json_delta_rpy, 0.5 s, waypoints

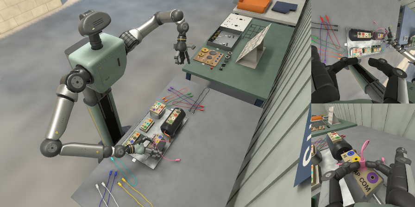R 516 -127 126, 55 79 -28, 82 -57 1, 11, tips 0 -16 129, 23 85 143, 0 13 131, -23 78 146. L 424 329 414, 23 -52 -83, -7 -85 52, 22, tips 0 21 129, 23 -103 129, 0 -19 130, -23 -100 132. Base. Camera 905 -640 1247, -38 54 -75, 84 55 -4

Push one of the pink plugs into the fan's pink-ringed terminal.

{"right": {"position": {"x": 0.7, "y": 2.4, "z": 14.5}, "grip": 0.14, "thumb": {"thumb_x": 0.0, "thumb_y": -1.9, "thumb_z": 0.1}, "index": {"index_x": 0.0, "index_y": 8.9, "index_z": -6.2}, "middle": {"middle_x": 0.0, "middle_y": 4.5, "middle_z": -0.7}, "ring": {"ring_x": 0.0, "ring_y": 16.6, "ring_z": -10.2}}, "left": {"position": {"x": 0.0, "y": 0.1, "z": 0.0}, "grip": 0.18, "thumb": {"thumb_x": 0.0, "thumb_y": 0.1, "thumb_z": 0.1}, "index": {"index_x": 0.0, "index_y": 0.6, "index_z": 0.3}, "middle": {"middle_x": 0.0, "middle_y": 0.4, "middle_z": 0.1}, "ring": {"ring_x": 0.0, "ring_y": -3.7, "ring_z": -3.6}}, "base": {"forward": -0.1, "left": 0.1, "turn_left": 0.0}}
